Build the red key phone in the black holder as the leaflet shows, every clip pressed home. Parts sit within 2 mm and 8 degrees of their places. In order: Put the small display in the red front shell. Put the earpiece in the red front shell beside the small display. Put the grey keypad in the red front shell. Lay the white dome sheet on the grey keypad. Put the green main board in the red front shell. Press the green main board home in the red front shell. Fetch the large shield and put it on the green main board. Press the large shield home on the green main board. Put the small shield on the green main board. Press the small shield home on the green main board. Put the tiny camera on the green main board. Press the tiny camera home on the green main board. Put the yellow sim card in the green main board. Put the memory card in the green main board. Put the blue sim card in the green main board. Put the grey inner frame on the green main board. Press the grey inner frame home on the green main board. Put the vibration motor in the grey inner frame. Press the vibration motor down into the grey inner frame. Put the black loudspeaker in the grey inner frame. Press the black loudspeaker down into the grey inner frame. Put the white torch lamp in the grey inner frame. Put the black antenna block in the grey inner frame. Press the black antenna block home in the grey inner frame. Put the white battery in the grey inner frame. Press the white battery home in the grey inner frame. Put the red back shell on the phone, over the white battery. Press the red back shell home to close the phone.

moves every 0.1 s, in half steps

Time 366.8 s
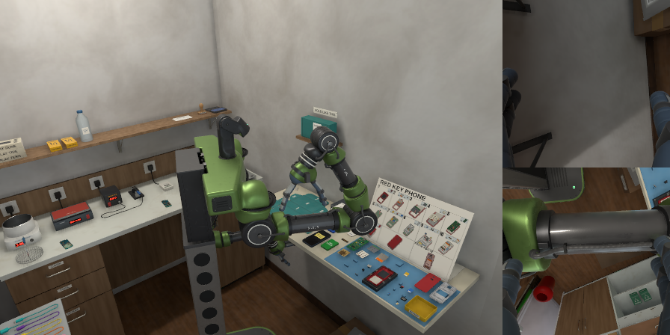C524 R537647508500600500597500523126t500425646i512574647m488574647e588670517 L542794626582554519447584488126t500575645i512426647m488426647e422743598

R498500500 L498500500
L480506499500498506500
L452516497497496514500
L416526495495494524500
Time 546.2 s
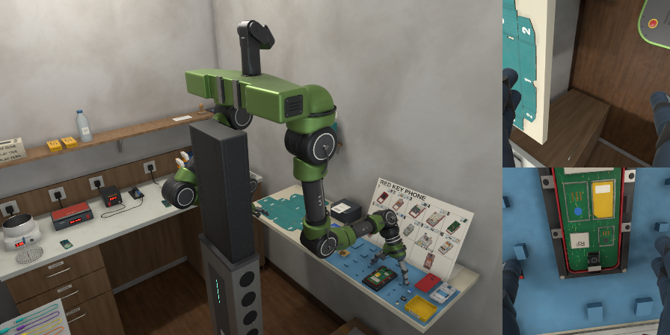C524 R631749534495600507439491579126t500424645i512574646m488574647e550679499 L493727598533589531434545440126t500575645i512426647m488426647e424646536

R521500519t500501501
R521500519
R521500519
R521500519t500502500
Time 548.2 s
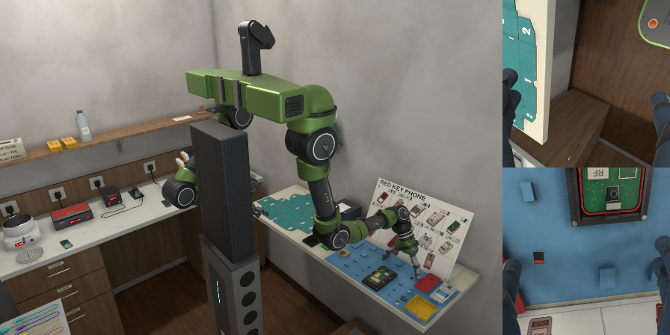C524 R643746538495600507439491579126t500425645i512574646m488574647e561677506 L493727598533589531434545440126t500575645i512426647m488426647e424646536

hold
hold
R500500500
hold
hold
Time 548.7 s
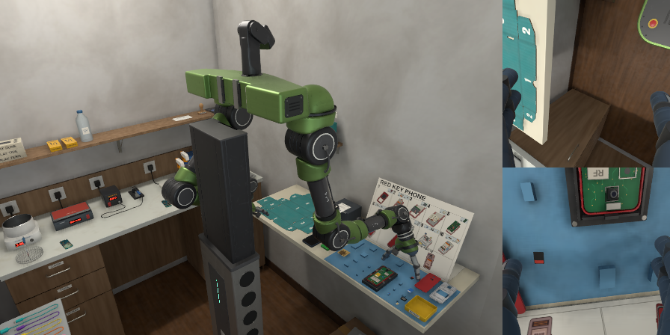C524 R644746538495600507439491579126t500425645i512574646m488574647e561677506 L493727598533589531434545440126t500575645i512426647m488426647e424646536

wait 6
R498498500t500505500i500495500m500496500
R498496500t500512500i500487500m500488500
Rt500512500m500488500
R500494500t500511500i500489500m500489500
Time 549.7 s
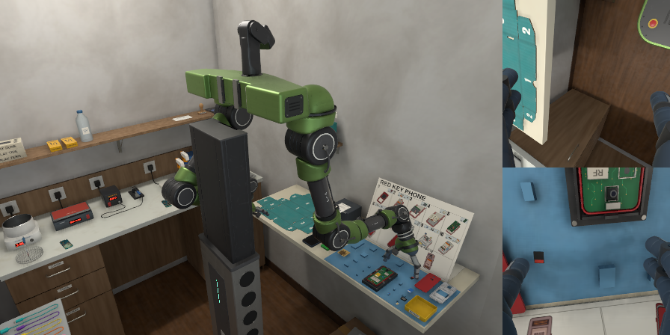C524 R643746538495600507439491579112t500435646i512563647m488564647e561677506 L493727598533589531434545440126t500575645i512426647m488426647e424646536

R500494498t500511500i500489500m500489500
R500494498500502500500t500511500i500488500m500489500
R500494498t500511500i500488500m500489500
R502494498498504500500t500511500i500488498m500489500
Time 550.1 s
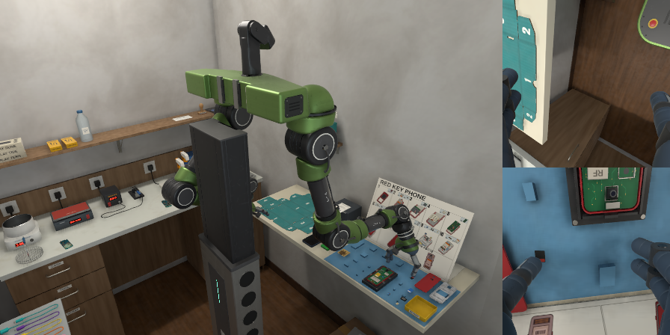C524 R644746538495600507440491579087t500447646i512550647m488552647e561677506 L493727598533589531434545440126t500575645i512426647m488426647e424646536

R502494498t500511496i500488493m500489495
R504494496498504500500t500511492i500488488m500489491
R504494496t500512485i500488486m500487485
R504494494498504498500t500511487i500489490m500489488
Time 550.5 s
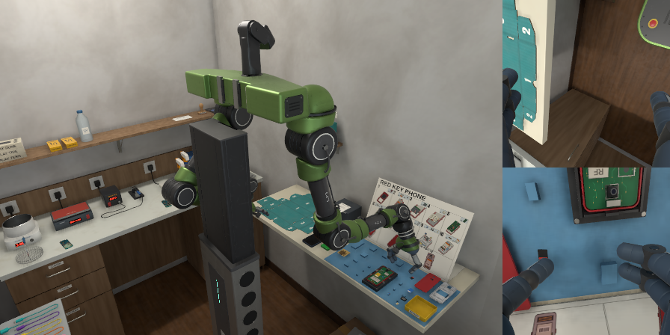C524 R644745537495600506441492580057t500461639i512534636m488537639e562677506 L493727598533589531434545440126t500575645i512426647m488426647e424646536

R504494494498506498500t500511491i500489495m500489492
R506494494498506498500t500511496i500490498m500490497
R506496494498508498500t500510499i500487500m500490499
R508496494t500513500i500488500m500488500
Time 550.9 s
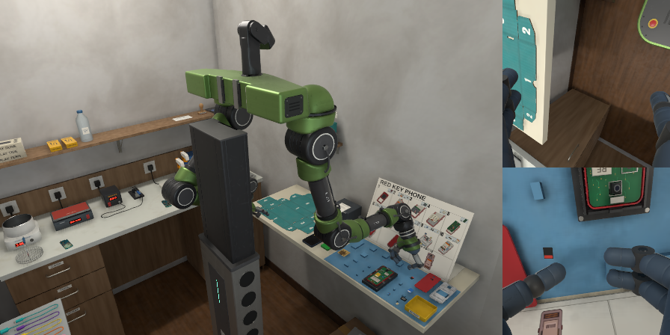C524 R645744536496600505443493582032t500474630i512522631m488524631e563676506 L493727598533589531434545440126t500575645i512426647m488426647e424646536

R508498492498508498500t500512500i500495500m500488500
R508498492498508500500t500505500i500494500m500495500
R509498490498510500500t500502499i500499499m500498499
R509498490498510498500t500502499i500496499m500499499
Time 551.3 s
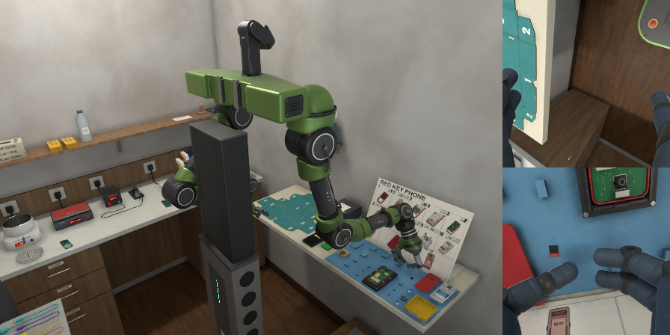C524 R647744535497600505447494584014t500484630i512514631m488515631e564676507 L493727598533589531434545440126t500575645i512426647m488426647e424646536

R511498491496510498500t500503500i500498500m500497500
R510498493496508498500t500502499i500498499m500498499
R510500493496508498500t500502499i500498499m500498499
R510500493498508498500t500501500i500500501m500499500
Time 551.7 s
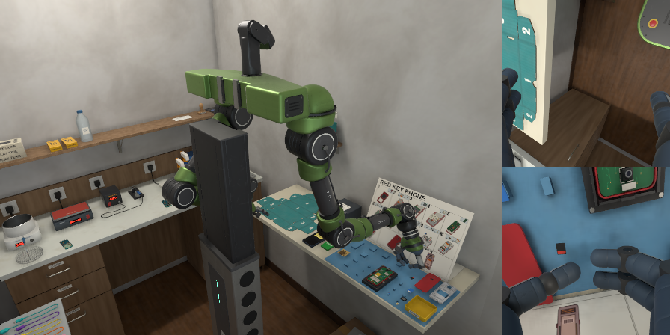C524 R649744534498600503451496587009t500486629i512512630m488513630e566675507 L493727598533589531434545440126t500575645i512426647m488426647e424646536

R509502490498510498500t500500501i500500501
R509502490498510498500
R509502490498510500500
R511502491496510500500
